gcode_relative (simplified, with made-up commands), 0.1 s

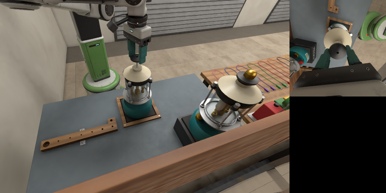R 699 -10 342, 0 0 -100, -98 -17 0, 51. Base. Camera 1107 -257 637, -54 39 -75, 55 83 4

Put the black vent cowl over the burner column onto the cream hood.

G91 G1 X0.2 Y-0.1 Z-4.9 A0.0 B0.0 C0.0 S46.4
